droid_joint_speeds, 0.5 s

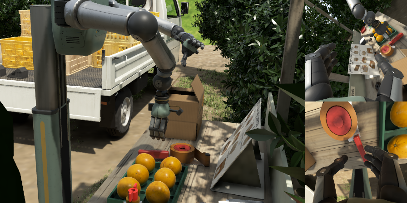R joints 88 33 -125 109 -53 -12 -92, 432 -160 122, 0 5 -100, -27 -96 -5, 41, tips 0 -30 144, 23 29 146, 0 29 146, -23 29 146. L joints 76 68 -94 103 -10 46 96, 541 142 422, 10 -98 -18, -52 11 -85, 99, tips 0 59 145, 23 -58 147, 0 -58 147, -23 -58 147. Torso joints 865. Base. Camera 545 -1586 683, -10 95 -28, 99 11 3

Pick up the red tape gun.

[-0.11, -0.07, 0.02, -0.13, -0.04, -0.03, -0.59, 0.67, 0.000, 0.000, 0.000, 0.000, 0.000, 0.000, 0.000, 0.000, 0.000, 0.000, 0.000, 0.000, 0.01, 0.00, 0.00, 0.00, 0.00, 0.00, 0.00, 0.21, 0.000, 0.000, 0.000, 0.000, 0.000, 0.000, 0.000, 0.000, 0.000, 0.000, 0.000, 0.000, 0.000, 0.000, 0.000, 0.000]
